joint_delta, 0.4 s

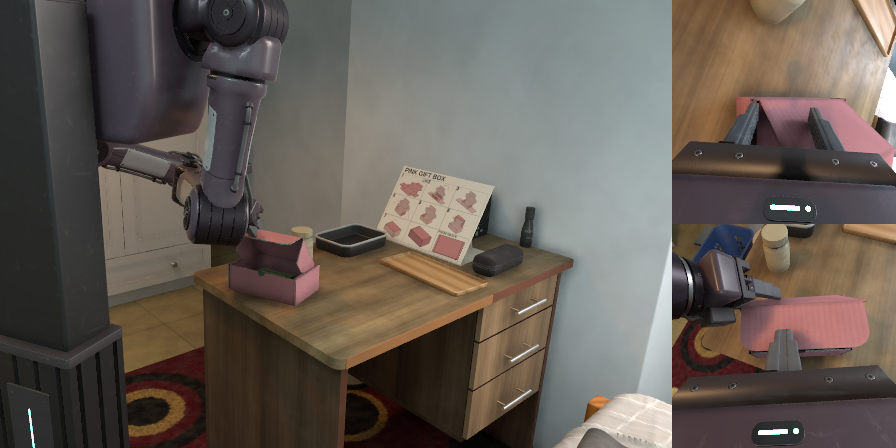R joints -5 -6 -42 90 51 -39 -8, 492 -7 176, 71 -5 -71, -6 -100 0, 0. L joints 32 7 -25 45 -45 -27 58, 601 29 102, 30 -54 -79, -14 -84 52, 60. Torso joints 879. Base. Camera -709 -655 610, 90 32 -29, 35 -94 4

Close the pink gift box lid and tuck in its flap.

R502501506497492499504501 L505495496476507511487501 B500500500
